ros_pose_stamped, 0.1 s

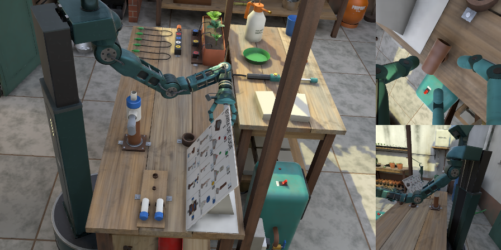R 512 -250 87, -23 -45 -86, 40 77 -50, 68, tips 0 -42 152, 37 21 152, -37 21 152. Base. Camera -344 -1363 1253, 39 65 -65, 88 -47 7
pose: {position: {x: 0.5117, y: -0.2496, z: 0.0866}, orientation: {x: -0.228, y: -0.938, z: 0.253, w: 0.063}}
gripper: {position: 0.0680}
thumb: {thumb_x: 0.0000, thumb_y: -0.0422, thumb_z: 0.1521}
index: {index_x: 0.0367, index_y: 0.0212, index_z: 0.1523}
middle: {middle_x: -0.0367, middle_y: 0.0212, middle_z: 0.1523}
base: {forward: 0.0000, left: 0.0000, turn_left: 0.000}

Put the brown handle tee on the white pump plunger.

pose: {position: {x: 0.5058, y: -0.2585, z: 0.0668}, orientation: {x: -0.225, y: -0.939, z: 0.253, w: 0.058}}
gripper: {position: 0.0673}
thumb: {thumb_x: 0.0000, thumb_y: -0.0416, thumb_z: 0.1527}
index: {index_x: 0.0369, index_y: 0.0217, index_z: 0.1518}
middle: {middle_x: -0.0371, middle_y: 0.0214, middle_z: 0.1518}
base: {forward: -0.0002, left: 0.0000, turn_left: 0.000}
